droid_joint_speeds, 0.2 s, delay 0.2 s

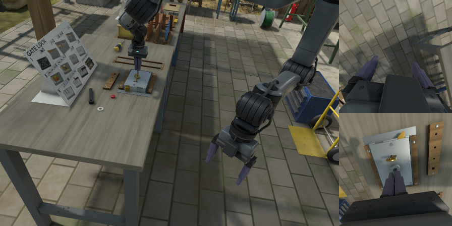R joints 53 1 129 99 58 -43 -47, 123 -486 102, 0 0 -100, 58 -81 0, 7. L joints -5 0 1 106 2 -91 -3, 440 253 215, 18 0 -98, 0 -100 0, 94. Torso joints 737. Base. Camera 892 382 761, -60 -48 -64, -68 73 10

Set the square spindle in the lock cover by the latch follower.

[-0.01, 0.00, 0.00, -0.01, -0.01, 0.00, 0.00, 1.00, 0.00, 0.00, 0.00, 0.00, 0.00, 0.00, 0.00, 0.00, 0.000, 0.000, 0.000, 0.00]
